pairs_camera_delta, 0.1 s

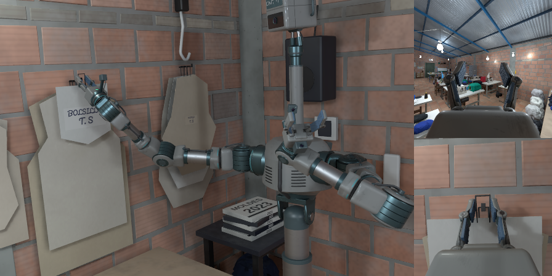R -522 -245 1733, -62 -63 46, 69 -16 71, 31. L 253 -53 1042, 2 -43 -90, -100 7 -6, 70. Base. Camera 1775, -5 -98 -17

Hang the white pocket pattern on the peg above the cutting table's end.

R: position x=-17 y=+0 z=+16 rotation rx=+0.1 ry=-0.1 rz=-0.1 grip=-31 | L: position x=+0 y=+0 z=-1 rotation rx=+0.1 ry=+0.0 rz=+0.0 | base forward=+0 left=+0 turn_left=+0.0
